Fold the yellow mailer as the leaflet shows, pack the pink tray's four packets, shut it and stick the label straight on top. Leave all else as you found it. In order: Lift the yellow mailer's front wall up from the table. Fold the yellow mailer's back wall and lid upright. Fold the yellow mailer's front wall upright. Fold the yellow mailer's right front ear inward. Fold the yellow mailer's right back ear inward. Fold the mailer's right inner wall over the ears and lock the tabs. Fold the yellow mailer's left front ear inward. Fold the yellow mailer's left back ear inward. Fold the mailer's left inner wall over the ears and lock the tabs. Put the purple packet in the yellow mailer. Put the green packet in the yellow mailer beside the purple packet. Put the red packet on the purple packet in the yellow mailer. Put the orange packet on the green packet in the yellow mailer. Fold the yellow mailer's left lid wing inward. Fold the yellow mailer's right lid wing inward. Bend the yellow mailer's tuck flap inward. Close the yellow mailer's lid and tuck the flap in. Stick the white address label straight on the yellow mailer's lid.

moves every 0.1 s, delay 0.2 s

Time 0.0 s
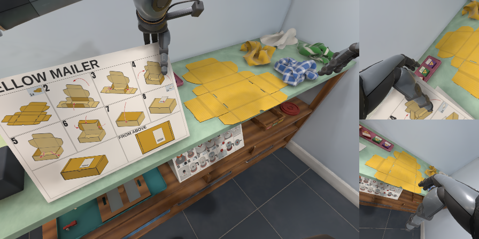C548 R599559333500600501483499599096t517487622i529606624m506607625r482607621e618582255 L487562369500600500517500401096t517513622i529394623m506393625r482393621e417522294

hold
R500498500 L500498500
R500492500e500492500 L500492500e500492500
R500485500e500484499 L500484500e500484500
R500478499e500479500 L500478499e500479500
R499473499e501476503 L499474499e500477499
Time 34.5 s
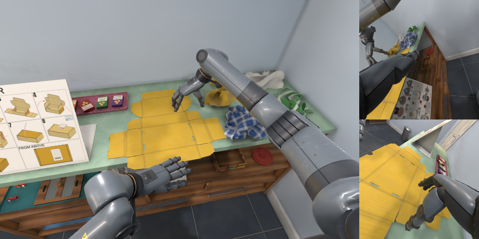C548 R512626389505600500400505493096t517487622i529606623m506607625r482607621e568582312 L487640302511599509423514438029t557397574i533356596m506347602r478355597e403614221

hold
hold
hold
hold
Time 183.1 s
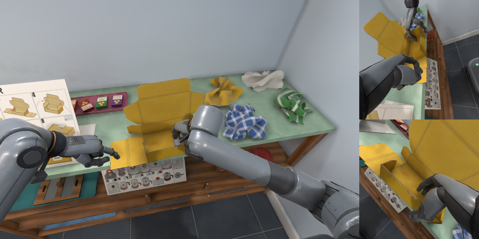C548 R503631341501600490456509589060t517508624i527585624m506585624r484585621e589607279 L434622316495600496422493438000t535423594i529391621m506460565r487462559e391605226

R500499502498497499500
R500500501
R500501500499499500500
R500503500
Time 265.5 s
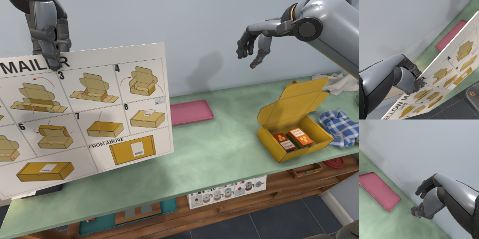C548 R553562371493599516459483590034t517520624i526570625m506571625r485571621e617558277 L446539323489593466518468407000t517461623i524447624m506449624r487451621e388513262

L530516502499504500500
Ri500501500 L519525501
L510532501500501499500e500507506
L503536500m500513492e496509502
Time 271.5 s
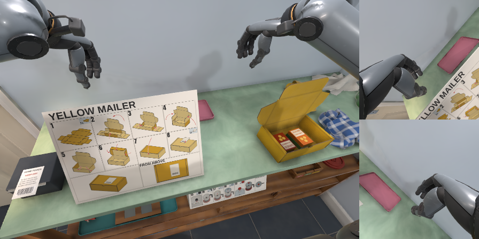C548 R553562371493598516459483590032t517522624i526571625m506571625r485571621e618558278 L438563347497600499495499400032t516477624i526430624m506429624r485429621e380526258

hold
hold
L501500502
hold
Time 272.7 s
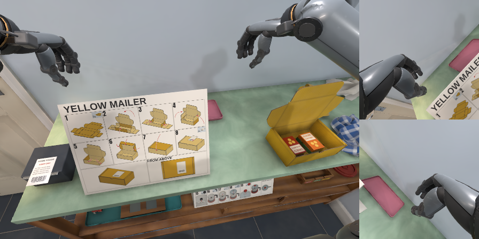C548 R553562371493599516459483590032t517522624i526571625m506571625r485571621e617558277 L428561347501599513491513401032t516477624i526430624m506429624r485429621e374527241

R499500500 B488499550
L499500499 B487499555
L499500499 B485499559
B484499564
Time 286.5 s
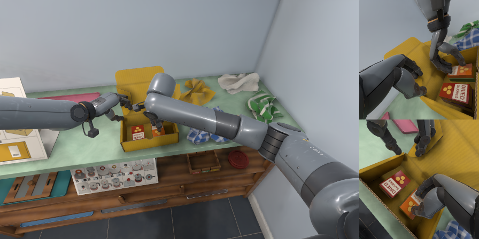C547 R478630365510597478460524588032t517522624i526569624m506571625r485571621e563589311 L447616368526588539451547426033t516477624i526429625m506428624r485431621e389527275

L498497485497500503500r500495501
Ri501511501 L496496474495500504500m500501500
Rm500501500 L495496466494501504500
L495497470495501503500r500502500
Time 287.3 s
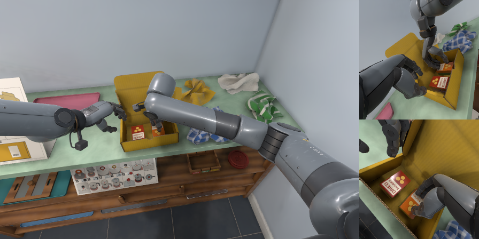C547 R478629365510597478460524588032t517522624i526570624m506572624r485571621e563589311 L445614352521592532449539423032t516477624i526429625m506430625r485427621e389516267

Ri501512501 Lr500501499
hold
R502507499
R502504497i501512501
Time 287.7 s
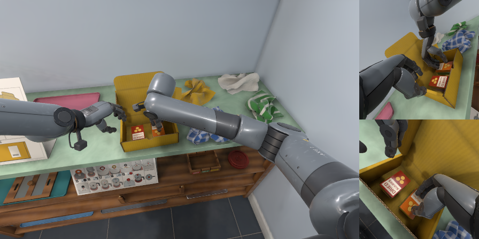C547 R478629365510597478460524588032t517522624i526570625m506571625r485571621e563589310 L444614352521593531448538423032t516477624i526429625m506430625r485429621e389515267

R502496493501498501500i501512501
R501482486509494505500i501510501m500499499
R502471482515492508500i500502500
R506473484514492508500i499492500 Lr500499501
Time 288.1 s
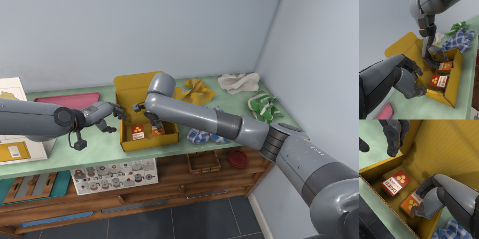C548 R478629363510597478459524588036t517522624i526577625m506572625r485571621e564589310 L444614352521593531448537423032t516477624i526429625m506430625r485430620e389515267

R515480488512490509500i499490499
R532483492514485511500i499492499e557497473
R547484494516481513500e573487461
R556487497513477513500e574473456
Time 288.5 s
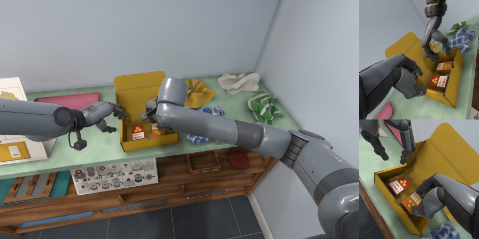C548 R481618358500600500446500584034t517522624i526575625m506570624r485571621e577590304 L444614352521593531448537423032t516477624i526429625m506430625r485429621e389515267

R555490500509477510500
R544493502506481508500
R528495502504487505500
R513497502
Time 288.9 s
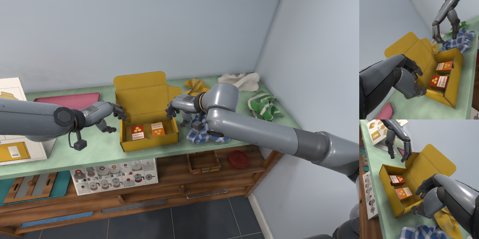C548 R501613356480597516425475562032t517522624i526571625m506570624r485571621e605580287 L444614352521593531448537423032t516477624i526429625m506430625r485429621e389515267

R504499501500499501500 Lr500500499
hold
hold
L501490495r500499500
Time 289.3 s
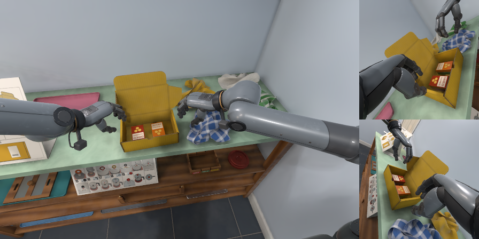C548 R509611357474595517420469551032t517522624i526571625m506570624r485571621e612571282 L444614352521593531448537423032t516477624i526429625m506430625r485429621e389515267

L502481490
L503476488
L503478489
L502487494
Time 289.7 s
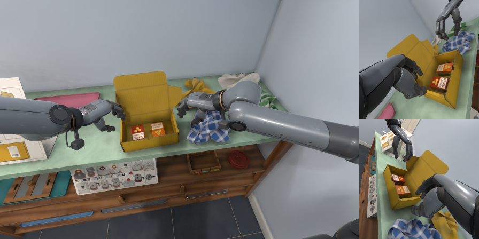C548 R509611356474595517420469552032t517522624i526571625m506570624r485571621e613571282 L445610350521593531448537423032t516477624i526429625m506430625r485429620e390511263

L501496498
hold
hold
hold
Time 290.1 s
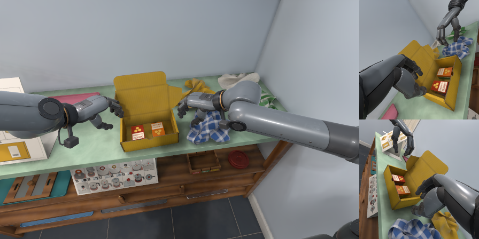C548 R509611357474595517420469552032t517522624i526571625m506570624r485571621e612571282 L446604347521593531448537423032t516477624i526429625m506430625r485429620e390507259

L502500499500501500500
L507502497498503500500
L515505495496507499500
L522507492495511499500
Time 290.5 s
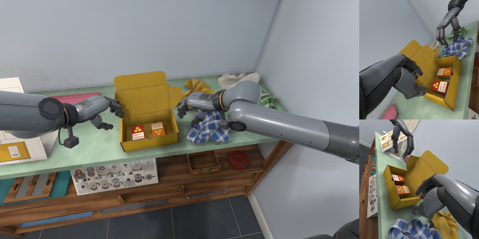C548 R509611357474595517420469552032t517522624i526571625m506570624r485571621e612571282 L446604347521593531448537423032t516477624i526429625m506430625r485429620e390507260

L527509488493514500500
L531511484491517502500
L532512481491519503500
L531512479490519505500e496519513
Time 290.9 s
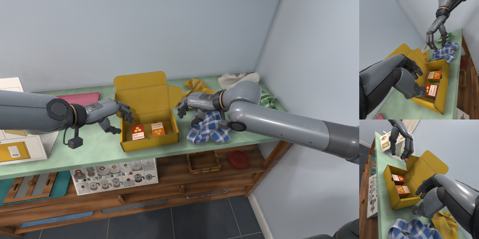C548 R509611357474595517420469552032t517522624i526571625m506570624r485571621e612571282 L455607343525595520437532429032t516477624i526429625m506430625r485429620e389511262

L527512479490519508500e494525513
L522512481491517510500e493529512
L516511486494514512500e494532512
L513508492496510514500e494535511
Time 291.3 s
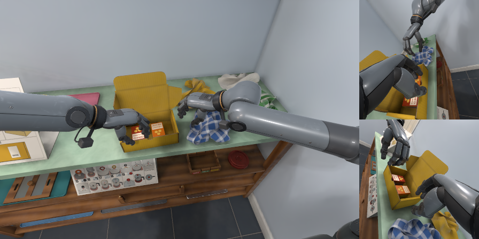C548 R509611357474595517420469552032t517522624i526571625m506570624r485571621e612571282 L467613333519598499417515446032t516477624i526429625m506430625r485429620e388518268

L510504498498505514500e496536511
L509501504500500512500e496539509
L510497508503494510500e498543508
L509494511504489507500e498544505
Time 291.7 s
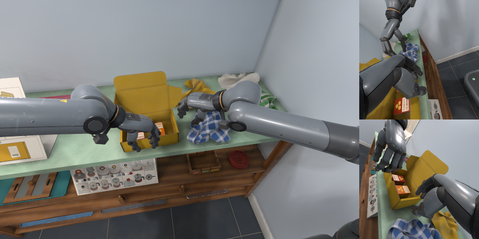C548 R509611357474595517420469552032t517522624i526571625m506570624r485571621e612571282 L472616329498600491409494459032t516477624i526429625m506430625r485429620e386532274

Re500498500 L507489514505484504500e499545502
L503486516505481501500e501546499
L498485517506478499500e501545495
L492483518506476497500e501540492
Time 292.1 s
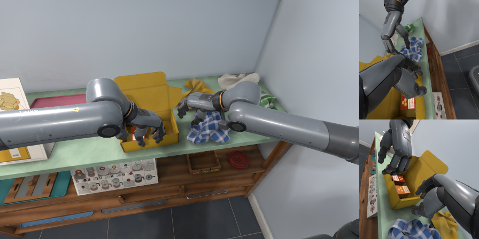C548 R509612357474595517420469552032t517522624i526571625m506570624r485571621e612571282 L476613335488599494420487442032t516477624i526429625m506430625r485429620e386556276

L486483517506475496500e502537490
L480485516505475496500e503534489
L477487514504476496500e503530489
L477490511503478496500e503525490
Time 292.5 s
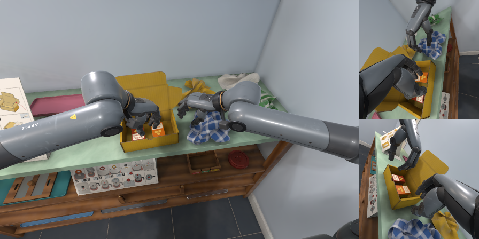C548 R509612357474595517420469552032t517522624i526571625m506570624r485571621e612571282 L471606342494600499445496416032t516477624i526429625m506430625r485429620e387573271

L480492508503482497500e503520491
L483494506503486498500e502513493
L489496503502491498500e501508495
L495499501500496499500e501504498
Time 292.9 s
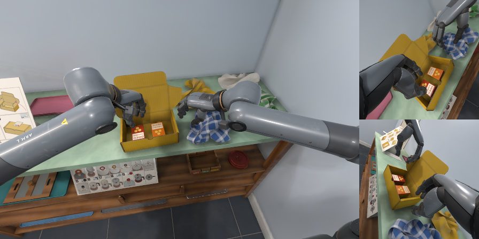C548 R509611357474595517420469552032t517522624i526571625m506570624r485571621e612571282 L462602347500600502473502404032t516477624i526429625m506430625r485429620e387581267

L499499501500499500500
L500500500
hold
hold
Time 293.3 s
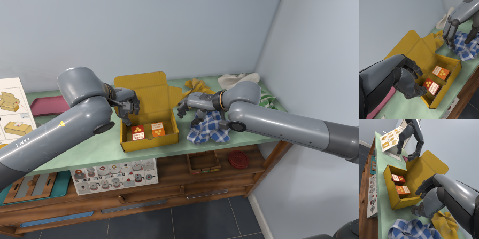C548 R509612357474595517420469552032t517522624i526571625m506570624r485571621e612571282 L460601348501600503479504402032t516477624i526429625m506430625r485429620e388582267

R507503513500492501500e498492507 L503514503497499501500
R514506527501485502500e494493513 L507528507494497502500
R517505535502483503500e488508514 L508534511492496502500
R516505538501482503500e478527517 L506536514491495501500
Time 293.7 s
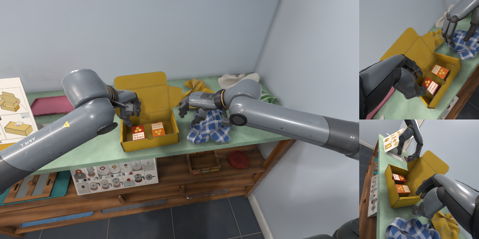C547 R511612361472595515417468545032t517522624i526571625m506570624r485571621e612570284 L461605349500600500481500402032t516477624i526429625m506430625r485429620e389583268

R515504541501480504500 L503539517489493501500
R507503543501483504500 L498537522487490501500
R498502546501489502500 L492534527487488501500
R492502545501493500500 L492528521491491500500
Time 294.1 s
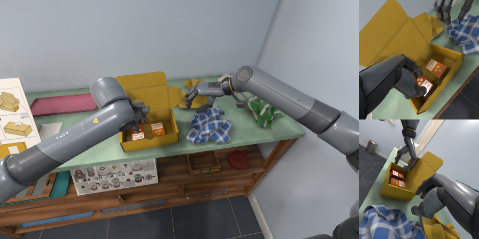C548 R517614379463592507409462518032t517522624i526571625m506570624r485571621e599580295 L462623356498598482492482402032t516477624i526429625m506430625r485429620e398587276

R489501541501494500500 L496521509496496500500
R482500525500496500500 L499512500
R473500506 L499510498r500500501
R478500491
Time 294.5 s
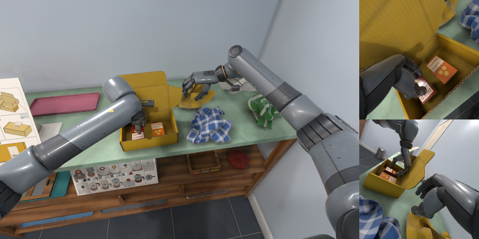C548 R512614394460592503409460509032t517522624i526571625m506570624r485571621e579578310 L461631362500597474500474403031t516477624i526431624m506430625r485429620e403588279

R491499480e521505488 L499509497
R501502473501501502500e530507482 Li500496501
R501504470501500505500 L499509497m500498501r500499500
R496505472500503506500 Li500495502r500498500
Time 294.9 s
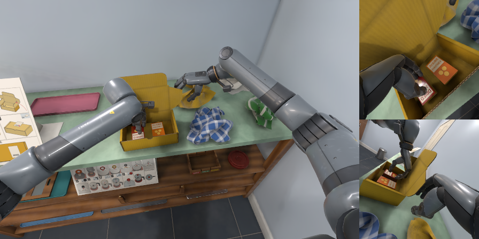C547 R506614389461592504408461509032t517522624i526571625m506570624r485571621e581580308 L461631362500597476500476403030t516477624i525432624m506431624r485430621e403588279

R489504475500506505500 Lm500497501
R482501479500512502500 Li501494502r500497500
R475499484499519499500
R471498491499521500500 Li501492502
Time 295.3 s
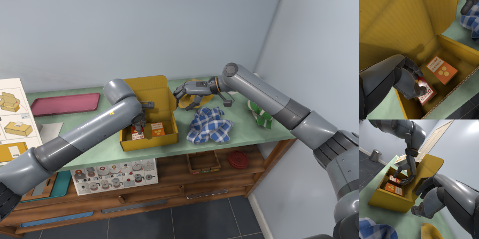C547 R503616378455589508412455515031t517522624i526570624m506570624r485571621e592584299 L460631362500597476501476403029t516477624i525432624m506431624r485431621e403588279

R471498498501519502500 Lm500497501
R471498504502515502500m500503501 Li501492501m500497501
R475498510501511502500 Li501491501m500497501r500501500
R483499511501508501500m500505501r500502500
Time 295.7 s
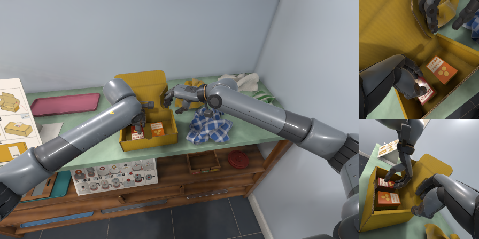C547 R491615376459589522422454542030t517522624i526571624m506568624r485569621e596584296 L460631362500597476501476403030t516477624i525432625m506430625r485428621e403588280

R492501508 Li501491502m500497501
Rm500501500r500505500
R498501504m500499500 Li501490502
Rr499506500 Li501490501
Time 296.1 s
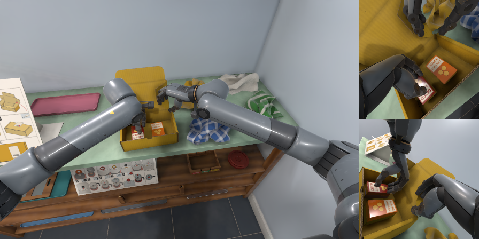C547 R488614378460588525425453547032t517522624i526571625m506572625r486568621e592589296 L460631362500597476500476403031t516477624i526431624m506429625r485429621e403588280

hold
Rr499506501 Li501490501
Rr499506501
R503500498499500498500r499506502 Li501489502
R510499487498499496500
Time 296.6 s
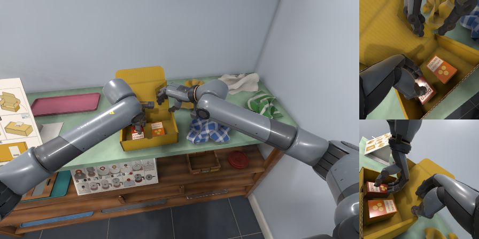C547 R487614378460588525425452547032t517522624i526571625m506571625r485569620e592589296 L460631362500597476500476403031t516477624i526431624m506429624r485429621e403588280

R516498478497499495500
R520497472496500494500
R518498476496500494500r500498500 Li501488501
R510499488r500496499
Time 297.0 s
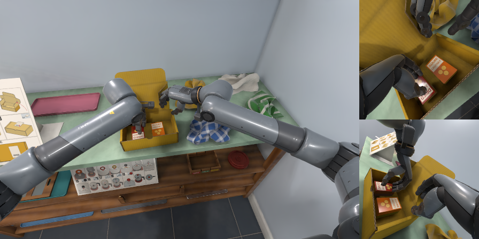C547 R491614372463590523423457547032t517522624i526571625m506570625r485575622e597587293 L461631362500597476500476403031t516477624i526430625m506429625r485429621e403588280

R503501498 Lm500499501
hold
Lm500499501
R500501502
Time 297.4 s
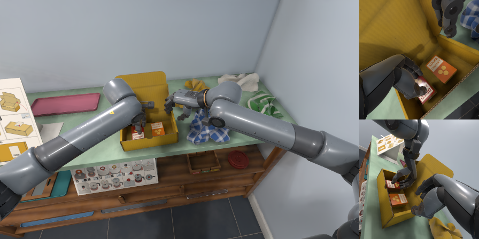C547 R496613364468592520421462548032t517522624i526571625m506571625r485572621e602585289 L460631362500597476500476403032t516477624i526430624m506429624r485429621e403588280

Li501488502
R500501502
Li501488502
R499502504
hold
R499502503
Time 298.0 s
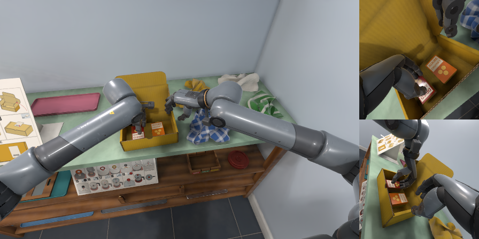C547 R496613365468593520421462549032t517522624i526571625m506571625r485571621e602585289 L460631362500597476500476403031t516477624i526429625m506430625r485429621e403588280

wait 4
Lm500497501
Li501490501
hold
Li500499500
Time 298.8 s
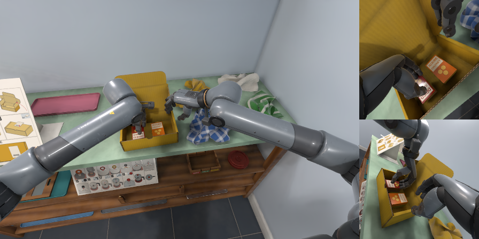C547 R496613365468593520421462548032t517522624i526571625m506571625r485571621e602585289 L461631362500597476500476403033t516477624i526426626m506430624r485429621e403588280

Li500502500m500494503
Lt500502499i500502499m500491503r500497500
R493487496498507498500 L499504497t500508500i500497499m500484503r499492500
R484467490495518495500e485509510 L500500495i500497499m500481503r499493500
R479453486495524494500 L502490491505504499500i500498499m500481503r499493500
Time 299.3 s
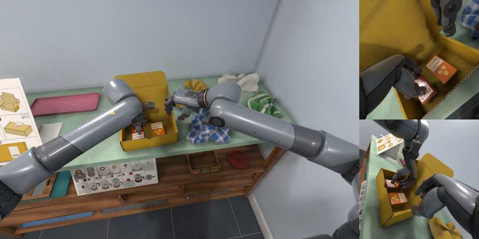C547 R496613365469593520422463550032t517522624i526571625m506571625r485571621e601586289 L460632362500597475500475403036t516478623i527420625m506431623r485428621e403588279

R477450485495526494500 L505477487513509499500i500501500m500483503r500497500
R481458489496523495500 L503473486515510499500i500503500m500496500r500499500
R484468494497518496500 L500478487512509499500i500504500m500507499r500501500
R481472505497515497500 L485487483509511498500m500509499
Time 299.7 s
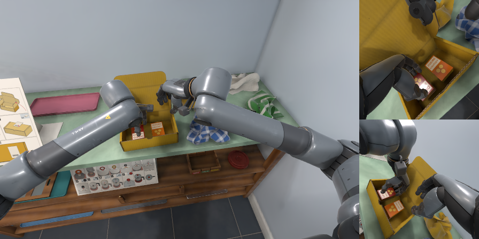C548 R490597359481596521438472573032t517522624i526571625m506571625r485571621e593587296 L462627358499599484494483402053t516485624i527418625m506413626r484420621e399589275

R474470518497516498500 L468491476508515497500m500507499
R468469525496517498500 L456492471507518497500e457479446
R465469527496517498500 L452492469507519497500
R470477528498514498500 L455491472507520497500
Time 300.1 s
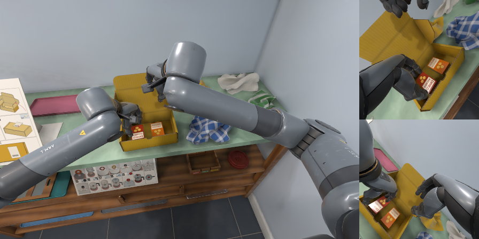C548 R479582363491598519461479590032t517522624i526571625m506571625r485571621e569580312 L453619350501600501473501404048t516485624i526421625m506420625r485421621e382584256

R478487530499510499500 L458491477507519497500
R485497529500507500500 L466489492506514498500
R488502527501504500500 L475488508504507498500
R493503520501502500500 L482486526502501498500
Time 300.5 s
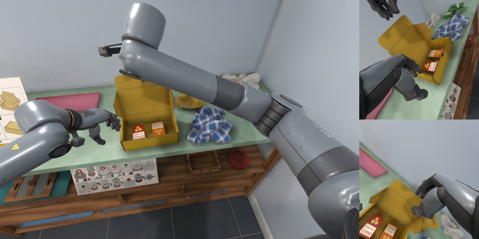C548 R470573374496599516477483596032t517522624i526571625m506571625r485571621e556572318 L437616341506599510450511414048t516485624i526422625m506421625r485421621e373572240

R496502510e497496501 L485484540502498499500
Re501497501 L487483547502498499500
L488482548502498499500
R501500500 L489483544502497499500
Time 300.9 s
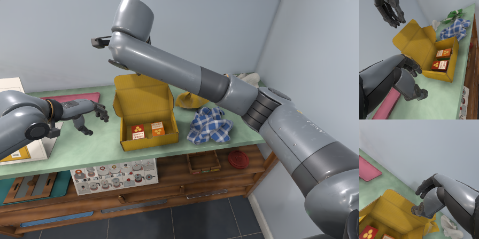C548 R466574382497599517481483597032t517522624i526571625m506571625r485571621e550568319 L427609353509599514447517417048t516485624i526422625m506421625r485421621e374570246

L490486538502497499500
L493491525
L497496510
hold
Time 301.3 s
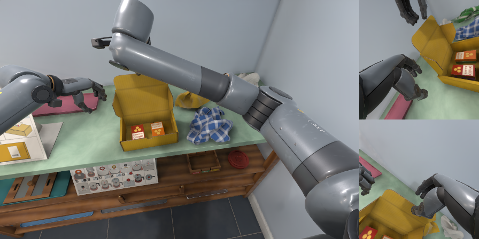C548 R466574382497598517481482597032t517522624i526571625m506571625r485571621e550568319 L423603369510598517450520416048t516485624i526422625m506421625r485421621e378571257

L500499499501500500500
L500500499
hold
hold
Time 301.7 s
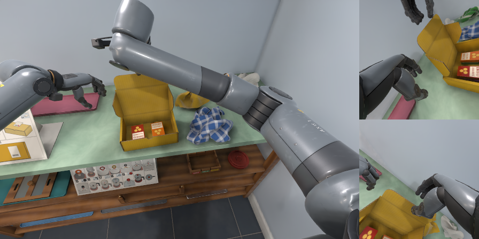C548 R466574382497598517481482597032t517522624i526571625m506571625r485571621e550568319 L423602372510598517450520416048t516485624i526422625m506421625r485421621e379571259

hold
R500499498
hold
hold
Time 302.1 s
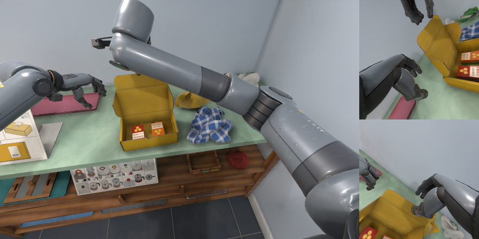C548 R466574382497598517481482597032t517522624i526571625m506571625r485571621e550568319 L423602372510598518450520416048t516485624i526422625m506421625r485421621e379571259

R500501500t500501500m500499500
R500506501t500506500i500496500m500495500r500495500
R500513501
R500516501t499505500i500496500m500495500r500495500
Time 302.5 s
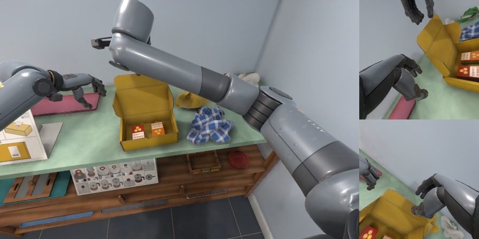C548 R466574381497598517481482597031t517523624i526571625m506570625r485571621e550568319 L423602372510598518450520416048t516485624i526422625m506421625r485421621e379571259

R500516500t499504500i500496500m500495500r500495500
R500513499t500505500i500496500m500495500r500495500
R500510498t500505500i500495500m500495500r500495500
R501506499t500505500i500495500m500495500r500495500
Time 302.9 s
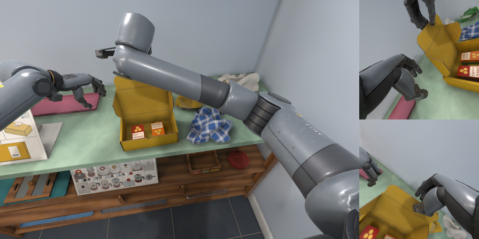C548 R466580382497598517481483597018t517529624i525565625m506564625r486564621e551572318 L423602372510598518450520416048t516485624i526422625m506421625r485421621e379571259

Rt500505500i500495500m500495500r500495500
Rt500505500i500495500m500494500r500495500
Rt500505500i500495500m500494500r500495500
Rt500505500i500495500m500495500r500495500
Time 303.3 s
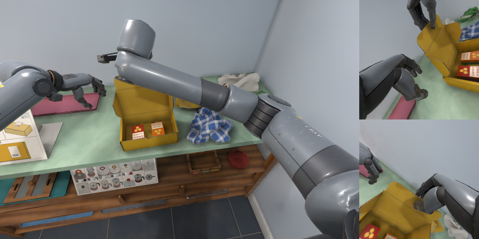C548 R466583382497598517481482597005t517536624i525558625m506556625r487557621e552573318 L423602372510598518450520416048t516485624i526422625m506421625r485421621e379571259

Rt500501500i500495500m500499500
R500500497504500501500t501507498i500498499m500497499r500498499
R501501495509501502500t502517494i500494497m500495497r500497499
R502503491516501504500t503526489i499489495m500492496r500496498
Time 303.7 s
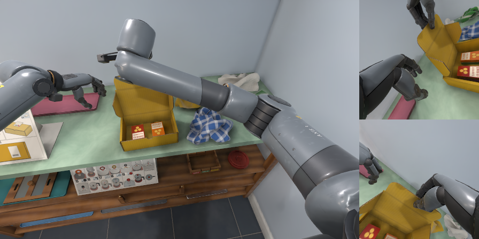C548 R466582381497598519481480596000t517537625i524554625m506554626r487554621e552574318 L423602372510598518450520416048t516485624i526422625m506421625r485421621e379571259

R503505488523500505500t504527487i499488494m500492495
R503508487526500506500t504527488i499487494m500490495r500494498e524519490
R503511490527500506500t504526489e521518489
R502514494526500506500t504525489r501493497e516518489
